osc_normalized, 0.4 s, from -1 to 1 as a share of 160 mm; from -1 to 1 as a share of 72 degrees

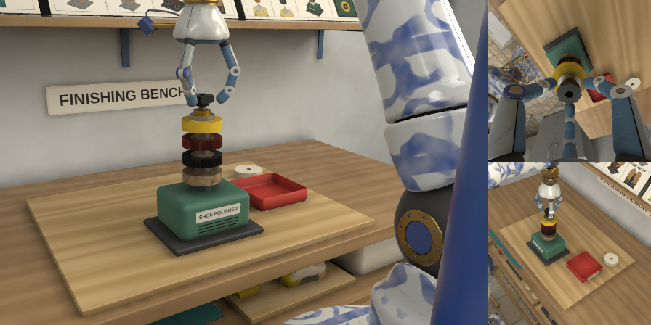R 551 34 266, -1 0 -100, 60 -80 0, 48, tips 0 -32 146, 28 16 147, -28 16 146. Base. Camera -166 352 393, 83 -47 -30, -49 -87 2

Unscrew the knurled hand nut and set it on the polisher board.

[0.001, -0.001, 0.001, -0.004, -0.001, -0.560, 0.32, 0.000, 0.000, 0.000, 0.000, 0.000, 0.000, 0.000, 0.000, 0.000, 0.000, 0.000, 0.000]
